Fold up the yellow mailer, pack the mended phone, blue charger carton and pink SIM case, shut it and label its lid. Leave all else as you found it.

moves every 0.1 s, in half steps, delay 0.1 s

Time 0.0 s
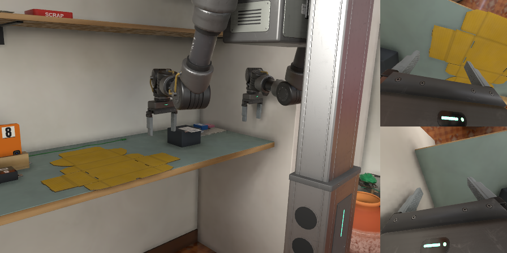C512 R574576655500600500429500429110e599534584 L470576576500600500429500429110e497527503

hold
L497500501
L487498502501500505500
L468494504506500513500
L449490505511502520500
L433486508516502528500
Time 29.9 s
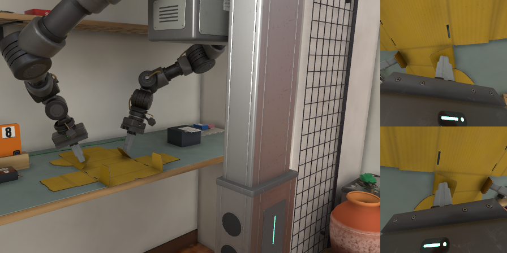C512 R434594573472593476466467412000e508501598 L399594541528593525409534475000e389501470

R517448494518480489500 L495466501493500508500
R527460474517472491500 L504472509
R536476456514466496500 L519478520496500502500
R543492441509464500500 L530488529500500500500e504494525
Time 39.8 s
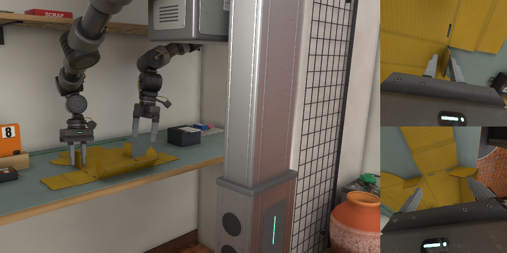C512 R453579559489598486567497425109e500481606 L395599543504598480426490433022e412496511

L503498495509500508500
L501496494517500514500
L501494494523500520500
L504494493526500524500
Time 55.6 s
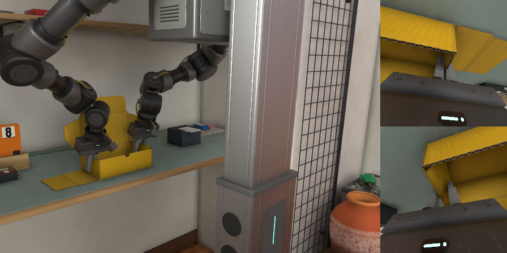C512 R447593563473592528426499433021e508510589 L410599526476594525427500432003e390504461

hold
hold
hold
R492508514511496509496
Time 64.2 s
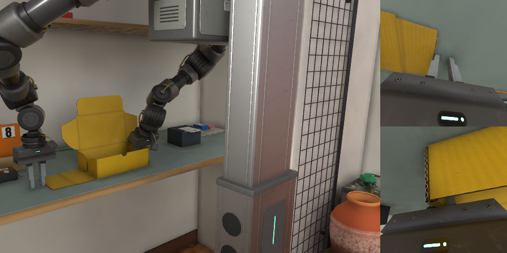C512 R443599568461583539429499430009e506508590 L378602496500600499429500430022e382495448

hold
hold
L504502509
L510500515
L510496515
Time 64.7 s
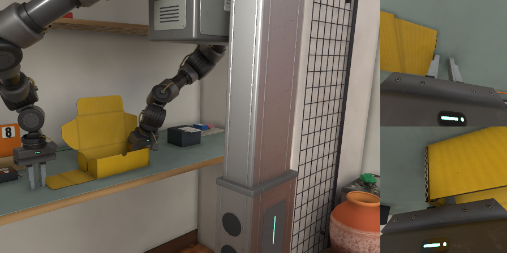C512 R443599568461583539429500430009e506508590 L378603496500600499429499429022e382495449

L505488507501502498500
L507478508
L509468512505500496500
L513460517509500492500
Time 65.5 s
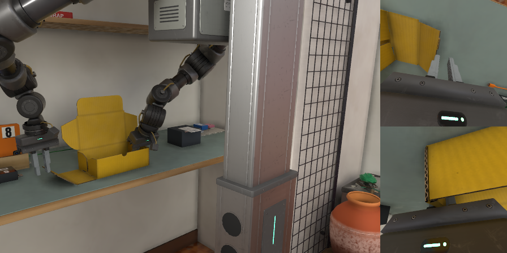C512 R443599568461583539429500430009e506508590 L382591501507600507429510430021e380491444

L543520545512500486500
L531552534508500491500
L513562517506500494500e518530522
L508534507506500494500
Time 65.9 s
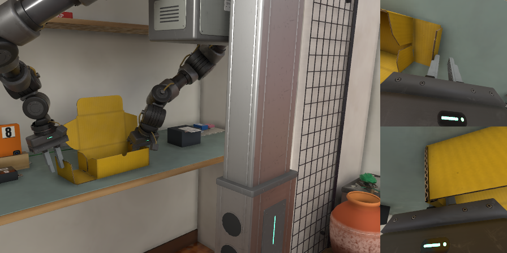C512 R443599568461583539429500430009e506508590 L390594509517597515431522431022e382494446

L508492509507500495500
L517462519507500495500
L526448527507500492500
L535444539506500494500
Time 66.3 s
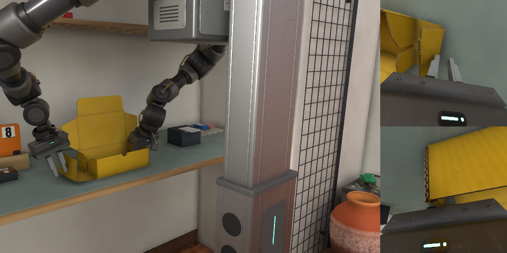C512 R443599568461583539429500430009e506508590 L392595511520596519432528432021e382495446

L545450546505500496500
L549462551506500494500
L549476551507500492500
L543492545
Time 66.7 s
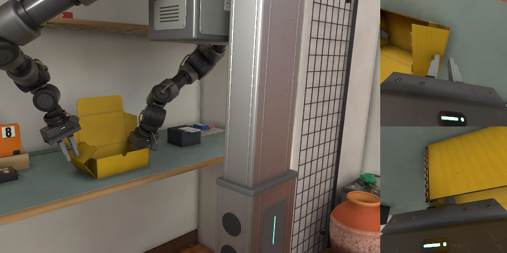C512 R443599568461583539429500430009e506508590 L401584519524594523433533433022e381493448

L537504540502500501500
L523514529498498512500
L505520519496496523500e507510527
L498520512498496524500
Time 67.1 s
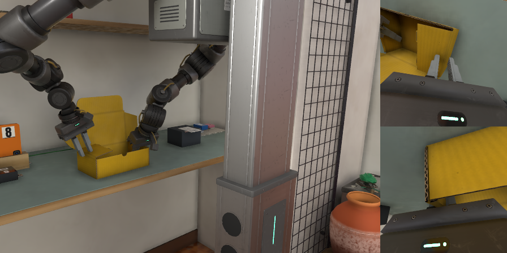C512 R443599568461583539429500430009e506508590 L409584527522594524433533433022e383497454

L495520509499496522500
L492520507500496521500
L493520505500496521500
L493518505500498521500
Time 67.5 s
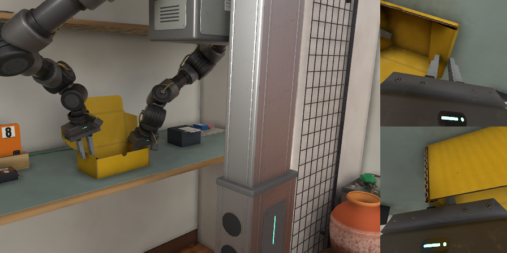C512 R443599568461583539429499430009e506508590 L408587529506597524430521431023e385499457

L493518505500498521500
L492518507500498521500
L492518507502498522500
L489522507505498528500
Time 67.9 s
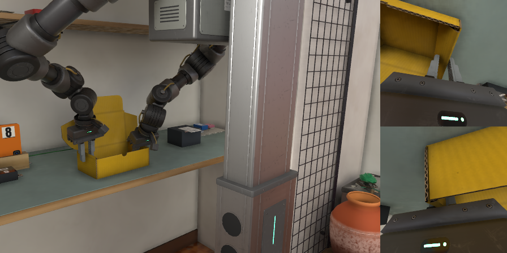C512 R443599568461583539429499430009e506508590 L407590530491597524429511430023e387502460

L488524509507498532500
L490518506506500522500
hold
hold
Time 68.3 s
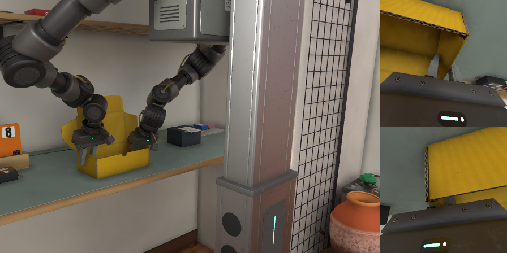C512 R443599568461583539429499430009e506508590 L406594532473592527429500430023e390505460

hold
L492508507510500510496
L488510509520500518500
L484512507521500519500e492490498
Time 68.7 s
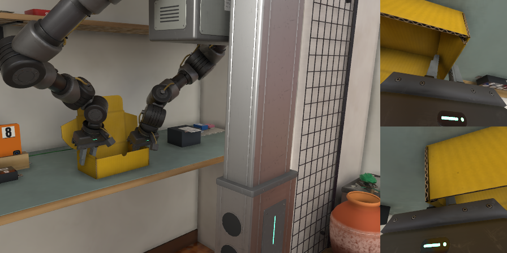C512 R443599569461583539429499430009e506508590 L406594532470591530429500430024e390506460

L481516505518500517500
L484516504510500510496
L488514500
L491510500499500502496
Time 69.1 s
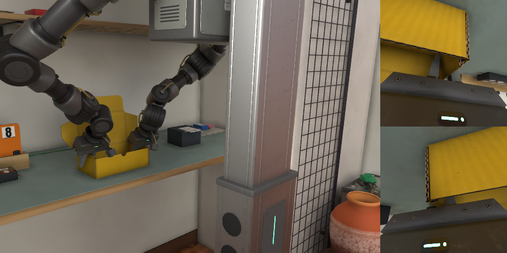C512 R443599569461583540428500430009e506508589 L404596533460582541429500430018e389504460

hold
L493506501500500500496
hold
hold
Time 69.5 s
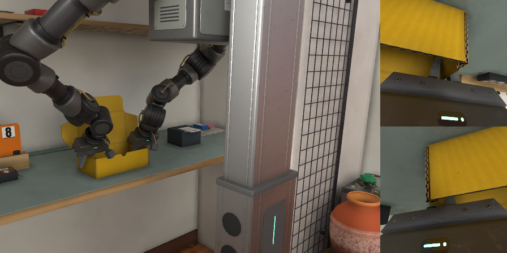C512 R443599569461583540428500430009e506508589 L403597533460582541428500430015e389504460

L495506501497498501496
hold
L495504501500498500496
hold
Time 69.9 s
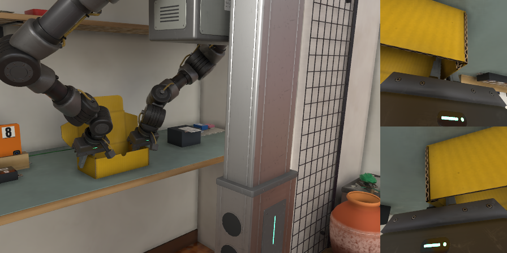C512 R443599569461583540428500430009e506508589 L403597533460582541429500430013e390504460

hold
hold
L496504502499500502497
L496504502499500502497
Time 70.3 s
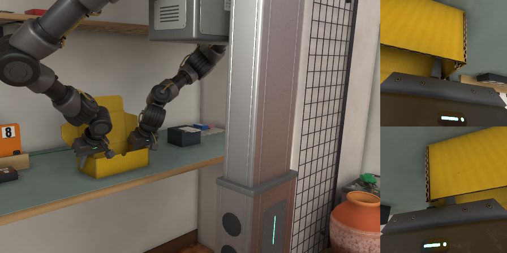C512 R443599569461583540428500430009e506508589 L403597533461582541429501430011e389504460

L496502502499498502497
hold
hold
L498502503500498500497
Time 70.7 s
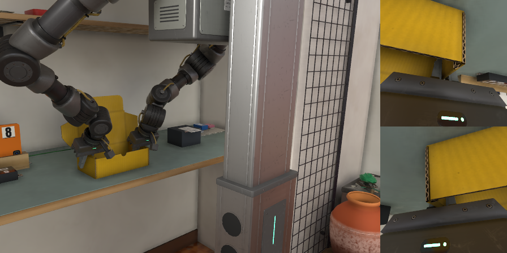C512 R443599569461583540428500430009e506508590 L403597532460582541428500430009e389504460

hold
L498504503
L498510503
L498520503
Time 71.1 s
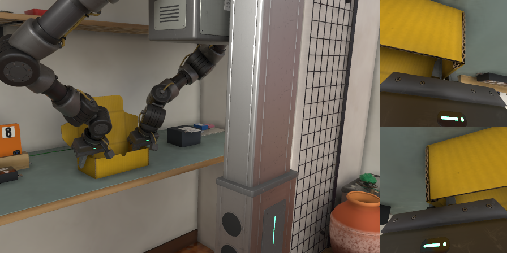C512 R443599569461583540428500430009e506508590 L403597532461582541428500430009e389504460

L498530503
L498542503
L498546503500498500507
L498548503
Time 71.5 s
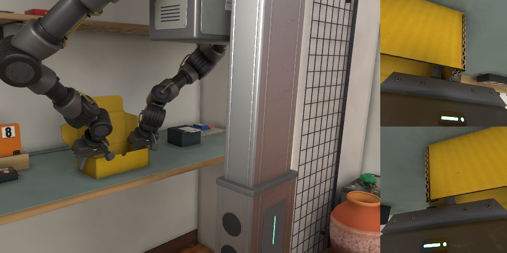C512 R443599569461583540428500430009e506508589 L403598533460582541428500430009e390505460

R500510500499498502500 L498546503
R495504504500500500500 L495504504500500500500
L494502506502500501500
hold
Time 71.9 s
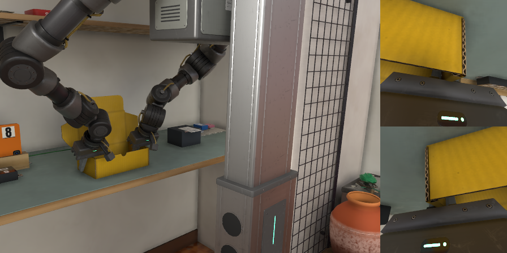C512 R443599569462583540428500431009e506508589 L403600532462584539428500430010e391506459

hold
R498502499 L497500501
hold
hold
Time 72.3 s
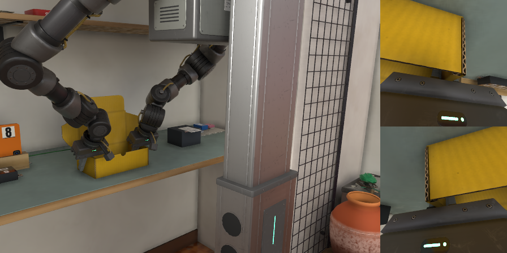C512 R442599569462583540428500431009e506508589 L403600533462584539428500430010e391506459

hold
hold
hold
L497500501503500502510
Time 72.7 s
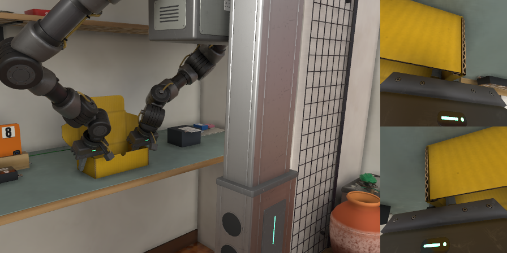C512 R442599569461583540428500431009e506508589 L403600533462584539428500430010e391506459

L497496501503500502508
L497490501
R500504500 L496494502501500503500
R500504500500500500500
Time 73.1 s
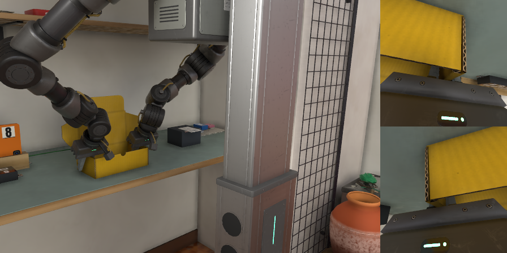C512 R442599569462583540428500430009e506508589 L403599533462583540428501430018e390506459

hold
L500500500
hold
hold
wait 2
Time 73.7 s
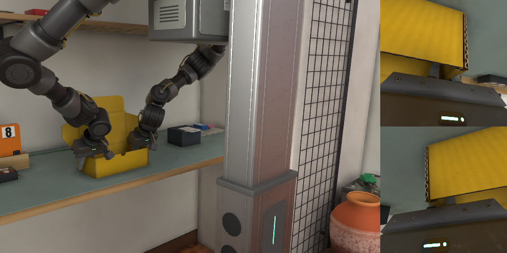C512 R442599569462583540428500430009e506508589 L403598533461583540428500430018e390506459

L499502497
hold
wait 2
R502508501 L500500500500500500497
R500514500
